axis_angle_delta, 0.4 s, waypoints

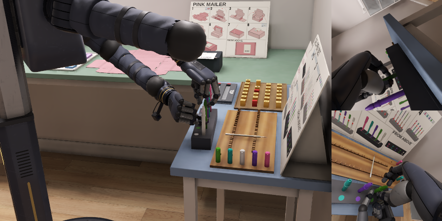R 422 -296 132, 0 0 -100, 51 -86 0, 20, tips 14 31 124, 24 66 125, 6 65 124, -10 41 60, -22 40 53. L 417 -296 66, 70 -66 -26, 68 73 0, 0, tips 16 -36 124, 17 -55 125, 6 -45 63, -10 -43 56, -22 -42 51. Base. Camera -205 -1308 615, 40 83 -39, 89 -45 -5

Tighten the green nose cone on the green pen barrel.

right position: 0.0 0.0 0.0; rotation: 0.00 0.00 1.00 17.6; gripper: 2.0; thumb: 0.0 -0.1 0.0; index: -0.1 -0.2 0.0; middle: 0.0 -0.1 0.0; ring: 0.0 -0.1 0.5; little: 0.1 -0.1 0.6
left position: -0.1 0.1 0.1; thumb: 0.5 -2.1 -0.8; index: 0.4 1.9 -0.8; middle: 0.0 0.0 0.0; ring: 0.0 0.0 0.0; little: 0.0 0.0 0.0
base: 0.0 0.0 0.0
